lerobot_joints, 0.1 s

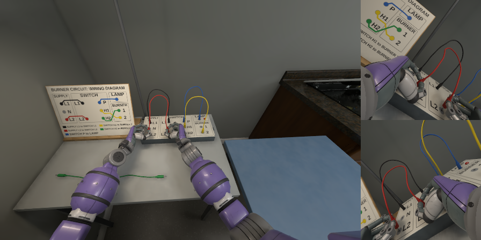R joints 26 2 -27 79 -19 -12 101, 567 46 75, 50 81 -31, 86 -49 9, 1, tips 19 35 107, 19 57 108, 6 45 62, -10 43 55. L joints 21 18 -12 85 64 -15 29, 566 133 74, 50 -81 -31, -86 -50 -6, 0, tips 19 -35 106, 20 -56 108, 6 -45 62, -10 -43 56. Torso joints 511. Base. Head -3 44. Camera 118 -4 570, 72 -4 -69, -5 -100 0
{"right_j1.pos": 26.0, "right_j2.pos": 1.7, "right_j3.pos": -26.8, "right_j4.pos": 79.4, "right_j5.pos": -18.7, "right_j6.pos": -11.5, "right_j7.pos": 100.8, "right_grip.pos": 1, "right_thumb_x.pos": 19.0, "right_thumb_y.pos": 35.0, "right_thumb_z.pos": 106.7, "right_index_x.pos": 18.5, "right_index_y.pos": 56.5, "right_index_z.pos": 107.6, "right_middle_x.pos": 6.3, "right_middle_y.pos": 44.7, "right_middle_z.pos": 62.1, "right_ring_x.pos": -10.1, "right_ring_y.pos": 43.1, "right_ring_z.pos": 55.4, "left_j1.pos": 21.2, "left_j2.pos": 18.0, "left_j3.pos": -12.4, "left_j4.pos": 84.7, "left_j5.pos": 64.3, "left_j6.pos": -14.5, "left_j7.pos": 29.4, "left_grip.pos": 0, "left_thumb_x.pos": 19.1, "left_thumb_y.pos": -35.2, "left_thumb_z.pos": 106.2, "left_index_x.pos": 19.6, "left_index_y.pos": -56.4, "left_index_z.pos": 107.6, "left_middle_x.pos": 6.2, "left_middle_y.pos": -44.8, "left_middle_z.pos": 62.0, "left_ring_x.pos": -9.9, "left_ring_y.pos": -43.2, "left_ring_z.pos": 56.0, "t1.pos": 510.7, "forward.pos": 0.0, "left.pos": 0.0, "turn_left.pos": 0.0, "pan.pos": -3.0, "tilt.pos": 44.0}

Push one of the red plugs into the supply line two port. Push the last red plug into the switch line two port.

{"right_j1.pos": 25.9, "right_j2.pos": 1.2, "right_j3.pos": -26.3, "right_j4.pos": 78.2, "right_j5.pos": -19.1, "right_j6.pos": -10.4, "right_j7.pos": 100.6, "right_grip.pos": 0, "right_thumb_x.pos": 18.8, "right_thumb_y.pos": 40.2, "right_thumb_z.pos": 104.6, "right_index_x.pos": 20.1, "right_index_y.pos": 50.5, "right_index_z.pos": 103.6, "right_middle_x.pos": 6.3, "right_middle_y.pos": 44.8, "right_middle_z.pos": 62.0, "right_ring_x.pos": -10.1, "right_ring_y.pos": 43.1, "right_ring_z.pos": 55.3, "left_j1.pos": 21.5, "left_j2.pos": 18.7, "left_j3.pos": -13.6, "left_j4.pos": 83.7, "left_j5.pos": 66.2, "left_j6.pos": -13.3, "left_j7.pos": 28.3, "left_grip.pos": 0, "left_thumb_x.pos": 18.7, "left_thumb_y.pos": -40.5, "left_thumb_z.pos": 103.5, "left_index_x.pos": 20.5, "left_index_y.pos": -50.6, "left_index_z.pos": 103.9, "left_middle_x.pos": 6.2, "left_middle_y.pos": -44.8, "left_middle_z.pos": 61.9, "left_ring_x.pos": -9.9, "left_ring_y.pos": -43.3, "left_ring_z.pos": 56.0, "t1.pos": 510.6, "forward.pos": 0.0, "left.pos": 0.0, "turn_left.pos": 0.0, "pan.pos": -2.9, "tilt.pos": 43.9}
